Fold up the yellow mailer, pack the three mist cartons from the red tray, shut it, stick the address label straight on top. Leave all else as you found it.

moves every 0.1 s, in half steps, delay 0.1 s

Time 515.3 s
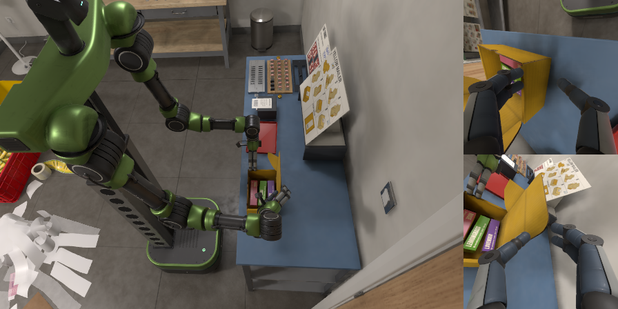C557 R524772381545534583568427493033t500474646i512524647m488524647e426746351 L498822442497576435504565576054t500535646i512465646m488465646e414751468

R502498570498500518500
R503500585497500522500 Lm500505500
R503502575495500511500 Li500505500
R503506548494500490500
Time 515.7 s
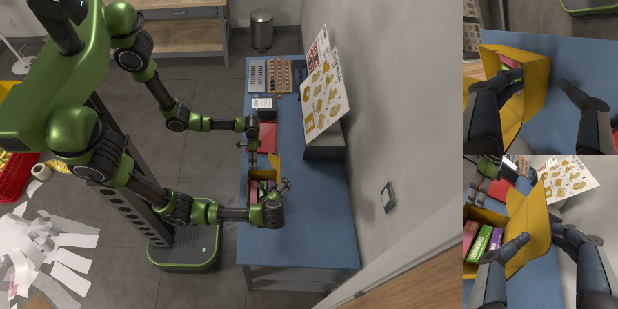C557 R524772391541539582574434494033t500474646i512524647m488524647e428745354 L498822442497576435504565576053t500535646i512465646m488465646e414751468

R501508521493500468500 Li500506500
R496510507494500447500 Lm500506500
R485512501495502435500
R469512501496502429500
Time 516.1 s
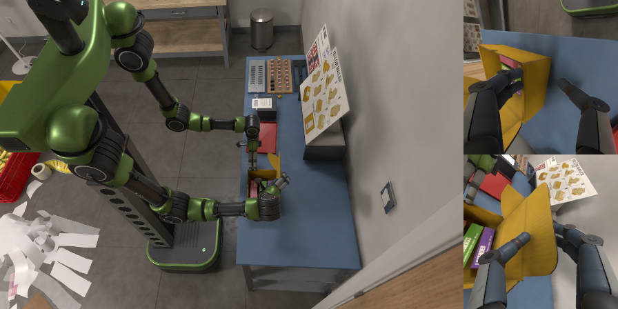C557 R525773396548534581561421497033t500474646i512524647m488524647e425747356 L498822442497576435504565576054t500535646i512465646m488465647e414751468

R454510502496502429500 Lm500506500
R446510502496500429500
R446512504496500429500
R448516504496500429500
